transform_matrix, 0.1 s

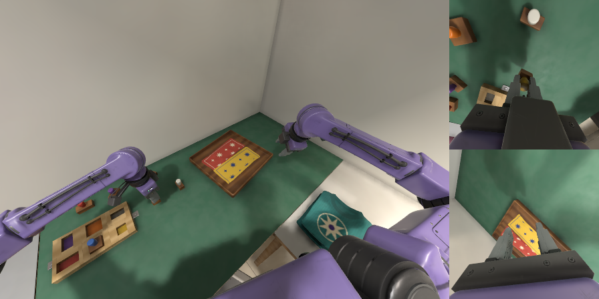R 466 -385 184, 41 -5 -91, -89 20 -41, 49. L 469 147 83, 0 -1 -100, -82 -57 0, 19. Base. Camera 127 -26 618, 66 -22 -72, -32 -95 0
right matrix: -0.204 -0.891 0.406 0.466 -0.978 0.203 -0.046 -0.385 -0.041 -0.406 -0.913 0.184; gripper: 0.049
left matrix: 0.569 -0.822 0.000 0.469 -0.822 -0.569 -0.007 0.147 0.006 0.004 -1.000 0.083; gripper: 0.019
base: 0.000 0.000 0.000

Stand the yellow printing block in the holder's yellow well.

right matrix: -0.203 -0.891 0.406 0.465 -0.978 0.201 -0.047 -0.385 -0.040 -0.407 -0.912 0.185
left matrix: 0.579 -0.815 -0.005 0.442 -0.815 -0.579 -0.006 0.208 0.003 0.007 -1.000 0.103; gripper: 0.000
